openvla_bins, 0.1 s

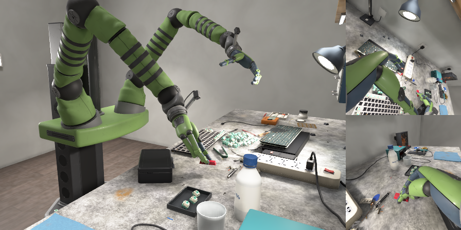R 101 129 792, 57 82 1, -24 18 -95, 0, tips 17 34 146, 15 60 143, 6 34 76. L 250 -165 1019, -43 58 -69, -87 -48 14, 118, tips 15 27 141, 23 -110 144, 6 -110 144. Camera 345, 1 -97 -22

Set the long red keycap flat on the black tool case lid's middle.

124 124 127 127 129 128 0 128 128 128 128 128 128 128 128 128 128 128 128 128 128 128 255 128 128 128 128 128 128 128 128 128
